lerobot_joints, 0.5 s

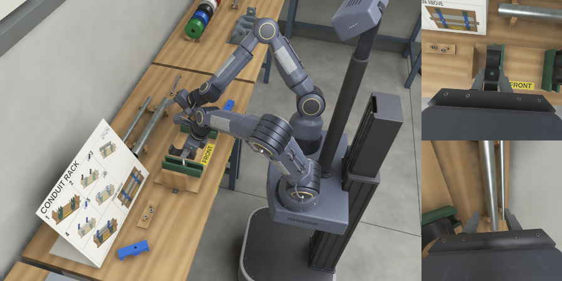R joints -3 41 15 103 67 -36 16, 625 -123 106, 76 -5 -65, 64 -4 76, 56. L joints 3 23 26 109 128 -45 49, 493 131 149, 40 -2 -92, -6 -100 0, 30. Torso joints 507. Base. Camera 193 1067 1245, 15 -67 -73, -97 -23 1
{"right_j1.pos": -3.1, "right_j2.pos": 40.9, "right_j3.pos": 14.9, "right_j4.pos": 102.9, "right_j5.pos": 67.1, "right_j6.pos": -36.3, "right_j7.pos": 15.6, "right_grip.pos": 51, "left_j1.pos": 3.0, "left_j2.pos": 22.5, "left_j3.pos": 26.1, "left_j4.pos": 109.3, "left_j5.pos": 127.7, "left_j6.pos": -44.8, "left_j7.pos": 48.8, "left_grip.pos": 27, "t1.pos": 506.6, "forward.pos": 0.0, "left.pos": 0.0, "turn_left.pos": 0.0}

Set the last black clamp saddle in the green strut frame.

{"right_j1.pos": -6.0, "right_j2.pos": 56.1, "right_j3.pos": 15.0, "right_j4.pos": 86.6, "right_j5.pos": 67.5, "right_j6.pos": -37.9, "right_j7.pos": 12.8, "right_grip.pos": 51, "left_j1.pos": -0.2, "left_j2.pos": 27.1, "left_j3.pos": 25.0, "left_j4.pos": 106.7, "left_j5.pos": 124.6, "left_j6.pos": -45.0, "left_j7.pos": 52.9, "left_grip.pos": 22, "t1.pos": 507.3, "forward.pos": 0.0, "left.pos": 0.0, "turn_left.pos": 0.0}
